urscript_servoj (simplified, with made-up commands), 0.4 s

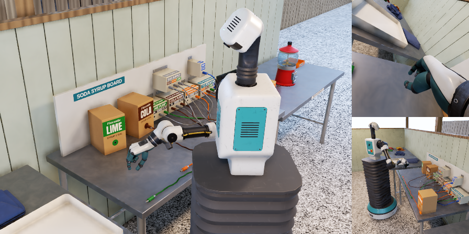R joints -22 36 118 39 -37 -10, 393 -301 84, 29 8 -95, 88 36 30, 10, tips 15 29 124, 15 65 125, 6 43 74, -10 40 66, -21 39 59. Torso joints 433. Base. Camera 215 1154 1053, 0 -90 -44, -100 0 1
servoj([-0.3821, 0.6247, 2.0613, 0.6771, -0.6489, -0.1715])
rq_move(228)
set_thumb([0.015, 0.029, 0.124])
set_index([0.015, 0.065, 0.125])
set_middle([0.006, 0.043, 0.074])
set_ring([-0.010, 0.040, 0.066])
set_little([-0.021, 0.039, 0.059])
set_torso([0.433])
set_base([0.000, 0.000, 0.0000])

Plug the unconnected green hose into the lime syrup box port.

servoj([-0.3635, 0.6497, 2.0796, 0.9002, -0.7199, -0.5653])
rq_move(227)
